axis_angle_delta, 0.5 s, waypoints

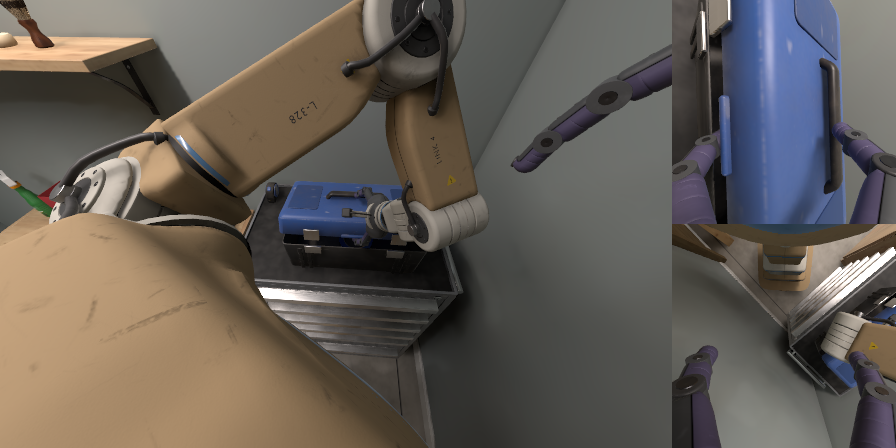R 284 6 524, 0 0 -100, 0 100 0, 126, tips 0 -74 146, 0 74 147. L 370 329 197, 20 69 -70, 52 53 67, 98, tips 0 56 146, 0 -58 146. Camera 67 61 619, 43 51 -75, 76 -65 0

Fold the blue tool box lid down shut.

right position: 0.0 0.0 0.0; rotation: 0.65 -0.76 0.06 0.1
left position: -1.2 -1.2 -2.1; rotation: -0.88 0.43 -0.21 0.4; gripper: 9.4; thumb: 0.0 0.0 0.0; index: 0.0 0.4 0.1
